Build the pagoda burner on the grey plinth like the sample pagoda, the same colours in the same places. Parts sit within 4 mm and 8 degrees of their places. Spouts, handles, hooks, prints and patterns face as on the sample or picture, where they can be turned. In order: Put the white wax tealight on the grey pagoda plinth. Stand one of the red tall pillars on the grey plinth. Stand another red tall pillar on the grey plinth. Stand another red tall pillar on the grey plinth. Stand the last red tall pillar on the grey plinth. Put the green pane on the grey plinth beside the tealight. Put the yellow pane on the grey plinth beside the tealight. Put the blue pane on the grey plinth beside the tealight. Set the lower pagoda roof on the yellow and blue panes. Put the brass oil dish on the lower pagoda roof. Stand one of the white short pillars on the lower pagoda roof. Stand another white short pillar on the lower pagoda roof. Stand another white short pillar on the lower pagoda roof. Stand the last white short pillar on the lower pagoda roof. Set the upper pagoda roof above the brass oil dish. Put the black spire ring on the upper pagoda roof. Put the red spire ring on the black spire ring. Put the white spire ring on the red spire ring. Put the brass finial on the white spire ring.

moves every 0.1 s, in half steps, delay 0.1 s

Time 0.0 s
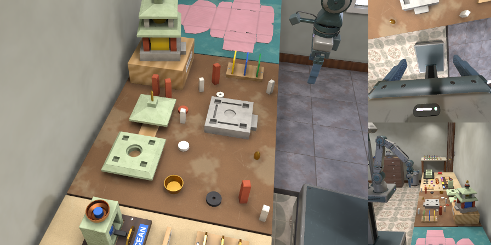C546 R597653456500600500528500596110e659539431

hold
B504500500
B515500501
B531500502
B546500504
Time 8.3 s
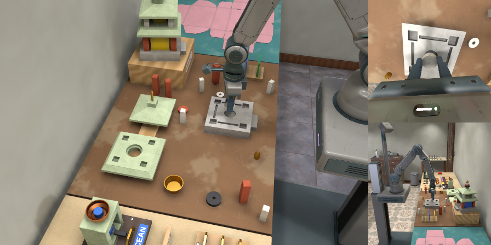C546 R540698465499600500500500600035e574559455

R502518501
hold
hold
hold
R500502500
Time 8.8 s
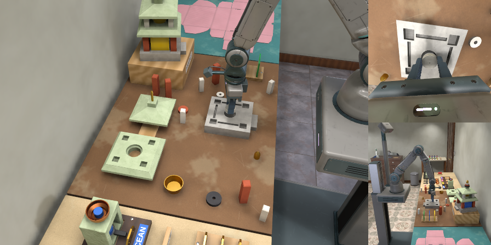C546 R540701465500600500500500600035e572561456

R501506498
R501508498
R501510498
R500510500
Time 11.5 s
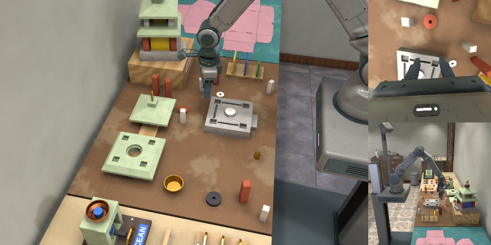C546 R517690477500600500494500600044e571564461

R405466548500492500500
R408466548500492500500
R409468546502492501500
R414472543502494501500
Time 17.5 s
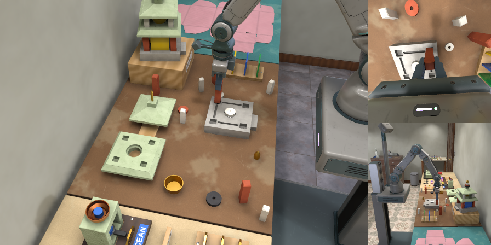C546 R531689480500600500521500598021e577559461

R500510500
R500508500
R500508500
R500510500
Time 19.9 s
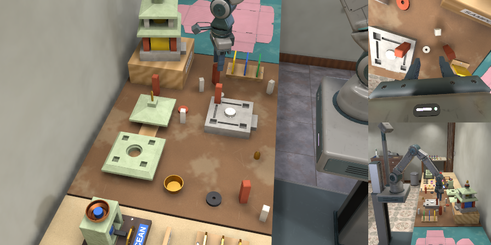C546 R531681503500600500478500598044e584559473

R502498567500460500500
R500504556500466500500
R501510541500476500500
R501520526500486500500
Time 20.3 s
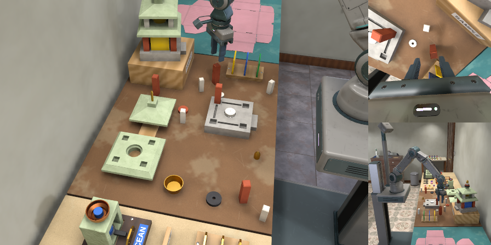C546 R532681515500600500453500588044e586562482

R499528514
R499526504
hold
hold
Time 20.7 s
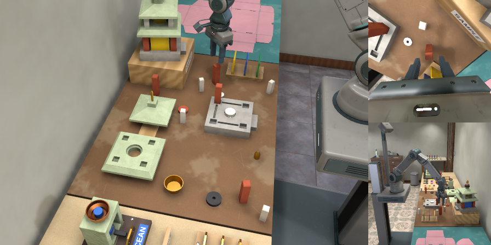C546 R532686518500600500450500586044e585566486

R501500498
hold
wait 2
R500510500
R502524501
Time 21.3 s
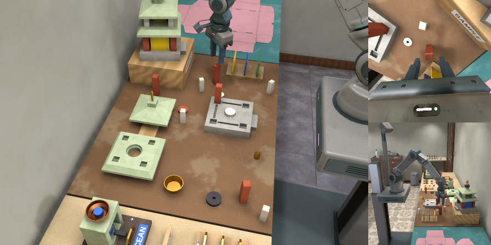C546 R532686518500600500450500586044e585566486

R502542501501498498500
R500550500
R501546498
R500532500
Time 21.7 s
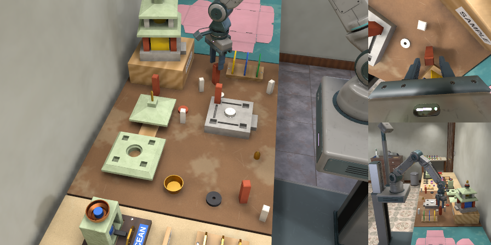C546 R532695518501600500449500586044e582570487

R502516501
hold
R500500500
R500500500500500500467
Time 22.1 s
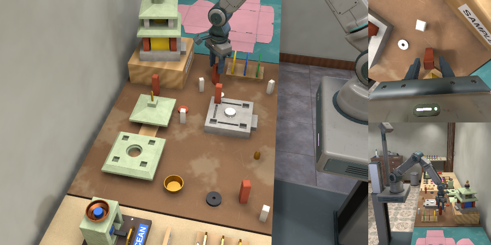C546 R532698518501600500449500586044e580572489

hold
hold
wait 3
R501488498
R502474497500502500500
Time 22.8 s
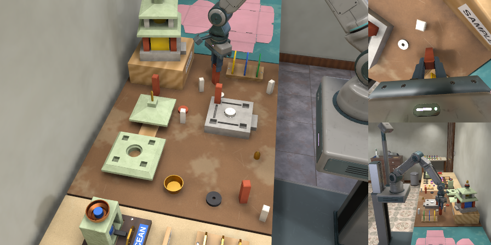C546 R532698518501600500449500586021e580572489

R506466489502506501500
R511468478500512500500
R523474460500520500500
R535476441500528500500
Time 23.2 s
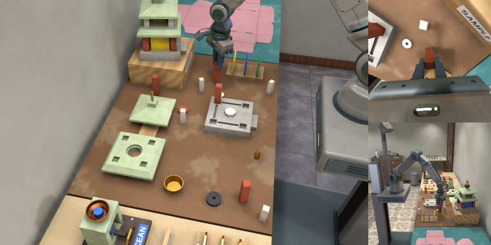C546 R533692516500600501453499588021e582568486

R543476427500534500500
R545476421500538500500
R546476420498540499500
R547476418498540499500
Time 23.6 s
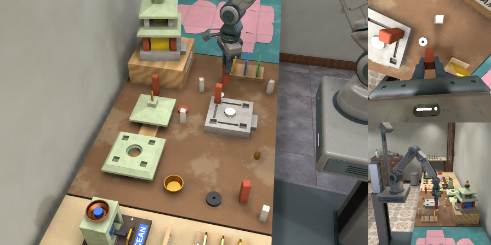C546 R541688502500600501474499596021e586559475

R547474418498540499500
R546476420500540500500
R542478429500538500500
R536484439498534499500
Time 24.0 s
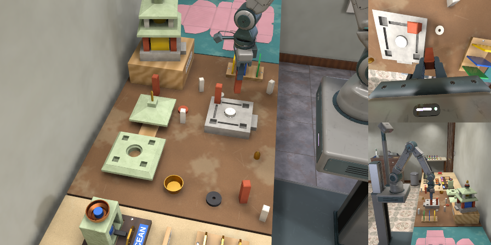C546 R550683486500600500502500600021e591550463

R527498455498524499500
R517514468500514500500
R509526482500506500500
R503528492
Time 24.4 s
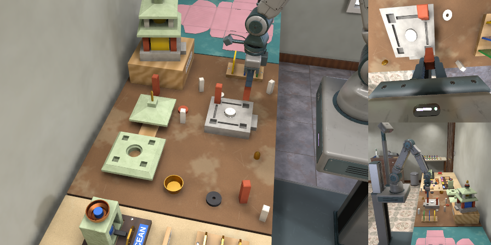C546 R556682475500600500520500598021e594547456

R503518500
hold
R500500500
hold
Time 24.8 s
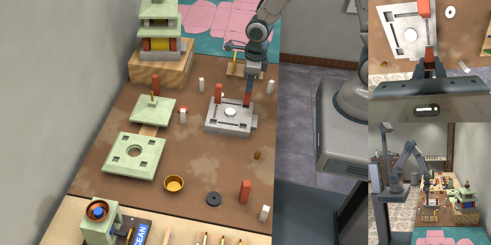C546 R556686474500600500521500598021e591549457

hold
hold
hold
R500504500
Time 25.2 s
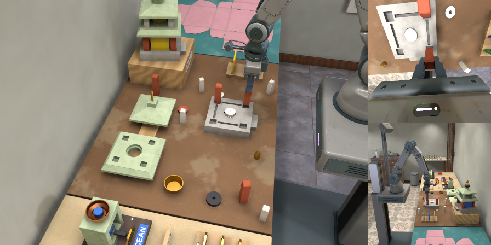C546 R556686474500600500521500598021e591549457

R500508500
R500510500
R500510500
R500510500
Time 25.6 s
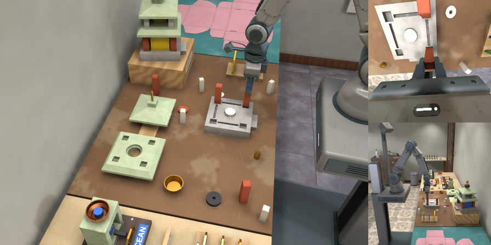C546 R556688474500600500521500598021e590550458

R500510500
R500510500
R500510500
R502508501
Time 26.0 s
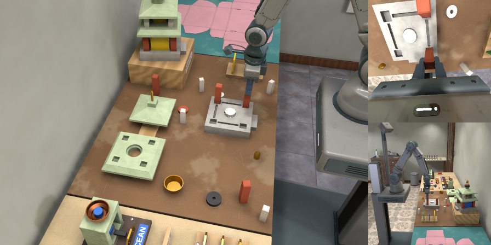C546 R556690474500600500521500598021e588551459

R502508501
R501508498
R501510498
R500506500
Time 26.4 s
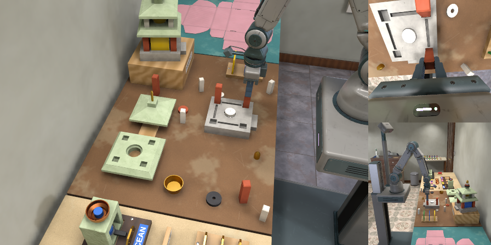C546 R556692474500600500521500598021e586552459

hold
hold
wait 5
R500500500500500500515
hold
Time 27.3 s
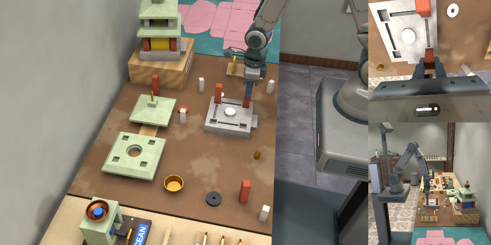C546 R556692474500600500521500598021e586552460

hold
hold
R500494500
R500482500
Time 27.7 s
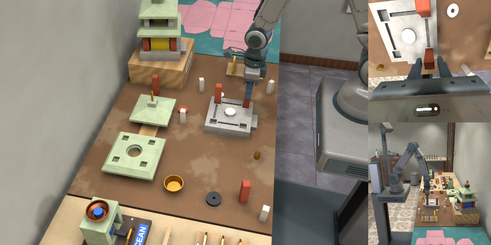C546 R556692474500600500521500598036e586552460

R499464494
R498440483
R495432464500500500508
R491448430500498500500
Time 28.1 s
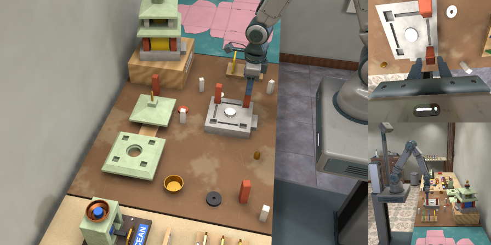C546 R556686473500600500521500598036e591548456

R487474402501496498500
R483490387501494498500
R483496381500494500500
R484498379499494502500
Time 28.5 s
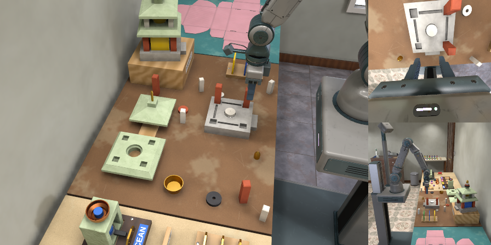C546 R553678456501600501518499598044e597544445

R483500381499494502500
R484500382498494499500
R484498382498496499500
R483498381500496500500
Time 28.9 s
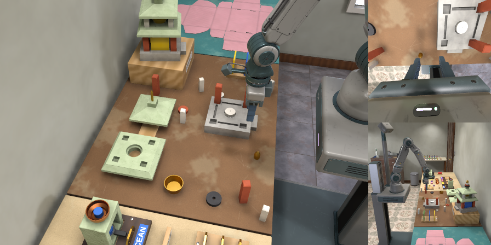C546 R550678432500600501515499599044e595545435

R483498381500494500500
R483500381499494502500
R484498382499496502500
R484498382499496502500
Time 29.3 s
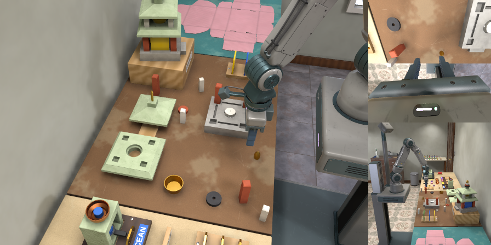C546 R546678408500600501511499599044e592547425

R484506389498494499500
R488526410
R492542438500498500500
R496542469499498502500
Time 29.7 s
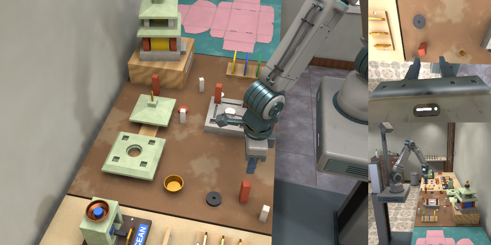C546 R543680386501600501508499600044e588552414

R497532490
hold
R499504502
hold
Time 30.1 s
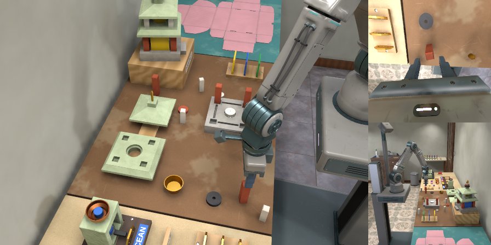C546 R542686382500600501507499600044e583556410

hold
R500510500500492500500
R502522501500486500500
R502538501500484500500
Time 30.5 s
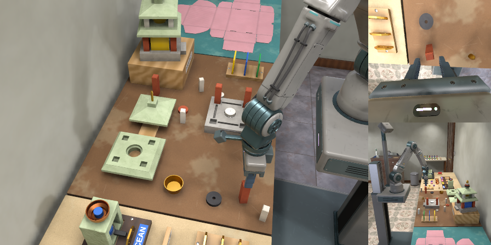C546 R542687382500600500505500600044e583556410

R500548503500488500500
R500546500
R500536500
R500520500
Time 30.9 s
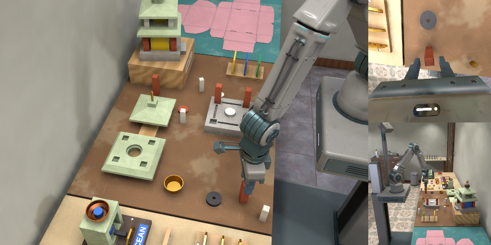C546 R542695382500600500497500600044e577561407

hold
hold
R500498500500500500467
hold
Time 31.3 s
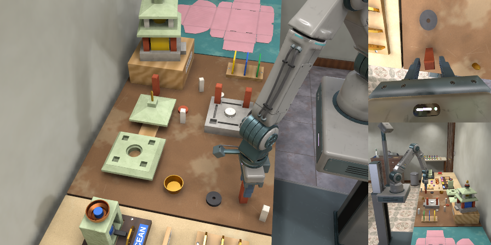C546 R542698382500600500497500600044e576562406

hold
hold
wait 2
R502486501
R501472506
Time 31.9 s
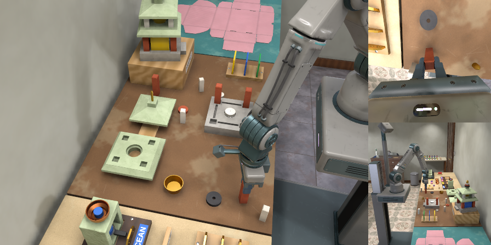C546 R542698382500600500497500600021e576562406

R503460522500502500500
R505458546500504500500
R509464577500508500500
R512472600500510500500
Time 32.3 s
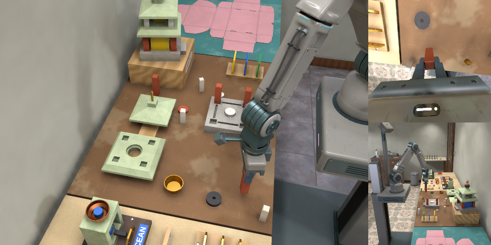C546 R543690388500600500499500600021e580557411

R512478613500512500500
R511478614500512500500
R513478615501512498500
R513478615501512498500
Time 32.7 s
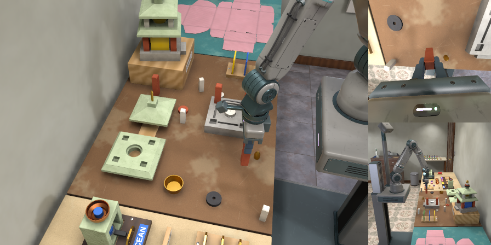C546 R545686410500600500507500600021e585551424

R513478615500512500500
R512478613500512500500
R512478610500512500500
R511484601501512498500
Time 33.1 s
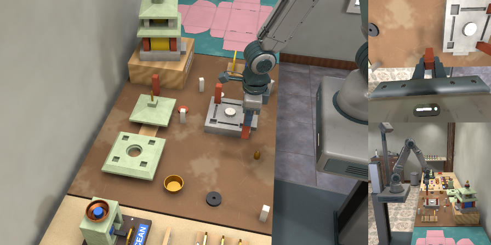C546 R548681433500600500515500599021e591547436

R508502582
R506522558500506500500
R504532531
R502530514
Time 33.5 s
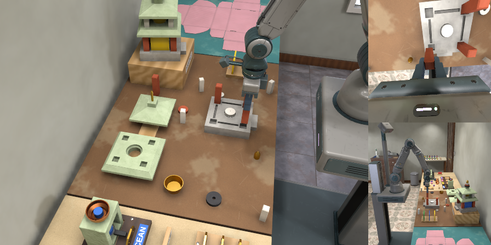C546 R550683448500600500521500598021e592546444

R500520503
R500508500
hold
hold
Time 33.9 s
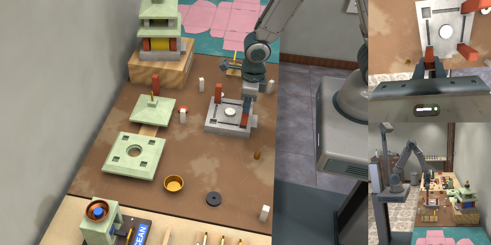C546 R550686449500600500521500598021e588549445

hold
R500500500
R500504500502500501500
R500508500
R500510500
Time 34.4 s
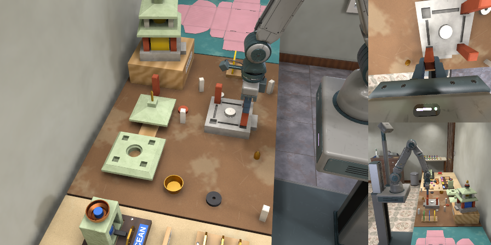C546 R550687449500600500521500598021e588549445

R500510500
R500510500
R501510498
R501510498
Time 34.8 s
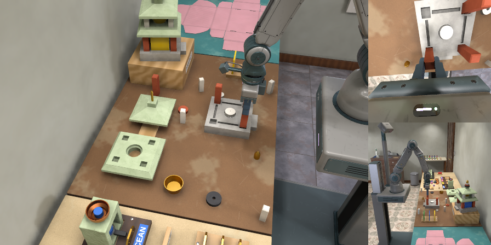C546 R550689449500600500521500598021e586550445

R500510500
R500508500
R500508500
R502510501
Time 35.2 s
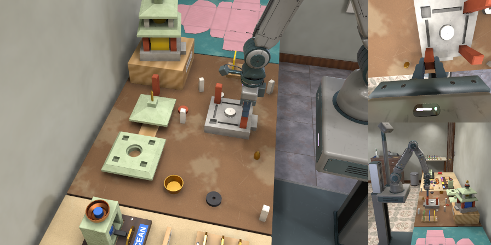C546 R550691449500600500521500598021e584551445

R502510501
hold
hold
hold
R500500500500500500515
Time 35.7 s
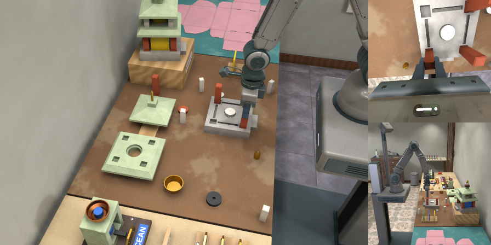C546 R551692449500600500521500598021e582552445

hold
hold
hold
R500494500
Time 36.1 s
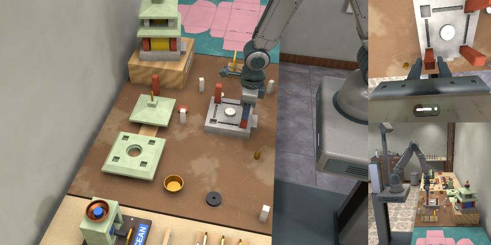C546 R551692449500600500521500598036e582552445

R500482500
R492462504
R480444513
R458446528500500500508
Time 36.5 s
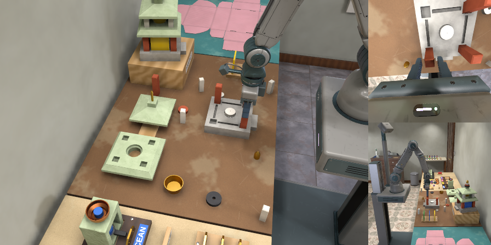C546 R550689449500600500521500598036e585550445

R430466545
R411486558
R401494563501502498500
R403494564500502500500
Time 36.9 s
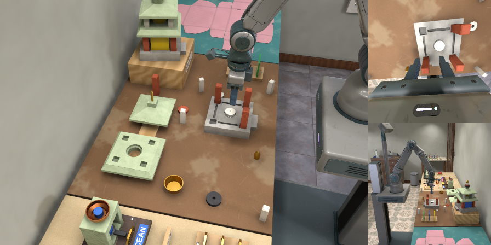C546 R538681458500600500521500598044e586550449

R403494564500502500500
R403494564
R401494563
R401494563502502501500
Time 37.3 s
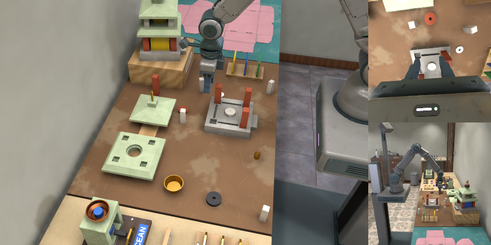C546 R518680471501600500522499597044e576558455

R401496563
R401496563
R401494563499502502500
R403494564
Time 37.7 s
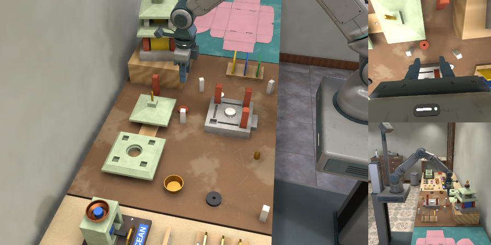C546 R498679484501600501523499597044e566570462

R401494563
R411506558
R429526547
R454540530502502501500
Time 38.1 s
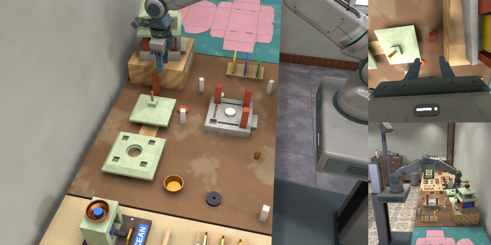C546 R479678497501600500525500597044e555588468

R477538513
R493526502
hold
R499502502
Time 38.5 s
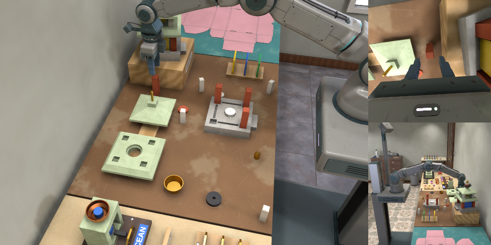C546 R473686501501600500525499597044e550599470

hold
R500500500
R500502500
R500510500500498500500
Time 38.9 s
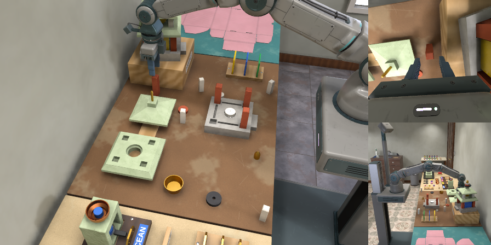C546 R473686501501600501525499597044e550600470

R500524500
R500540500500498500500
R500550500
R500546500
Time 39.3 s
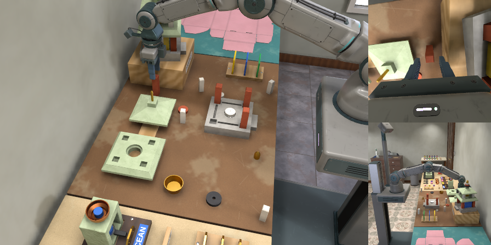C546 R473692501501600501524499597044e549602471

R499534502
R500518500
hold
hold
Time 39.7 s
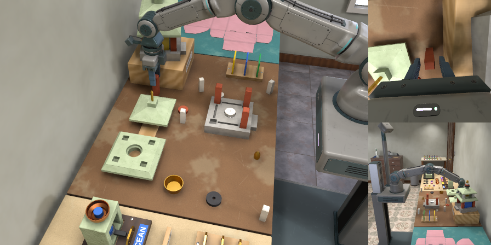C546 R473698501501600501524499597044e548606471

R500498500500500500467
hold
hold
hold
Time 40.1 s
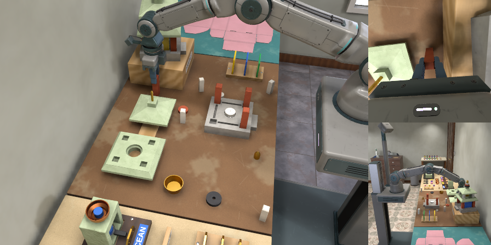C546 R473698501501600500524499597021e548606471

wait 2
R500486500
R501468498
R506438495
R518420486
R541424466
